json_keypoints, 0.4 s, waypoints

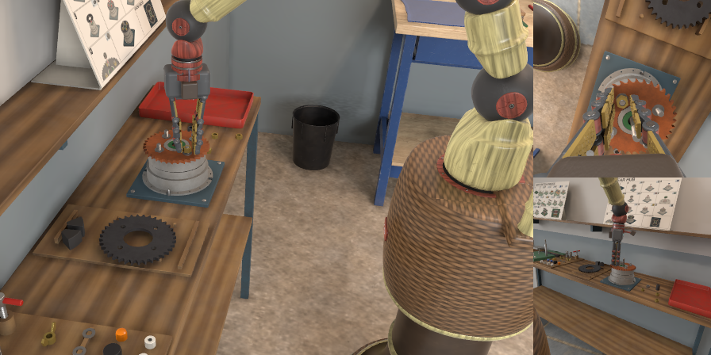R 657 20 127, 1 1 -100, 93 36 1, 24. Base. Camera 373 1166 800, 7 -84 -54, -99 -12 6
{"arm": {"points": [656.1, 19.3, 247.3, 636.4, 12.1, 127.1, 677.7, 27.9, 127.5]}, "base": [0.0, 0.0, 0.000]}

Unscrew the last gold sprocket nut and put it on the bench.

{"arm": {"points": [656.5, 19.8, 247.3, 638.6, 31.2, 127.1, 677.0, 9.1, 127.5]}, "base": [-0.1, 0.0, 0.000]}
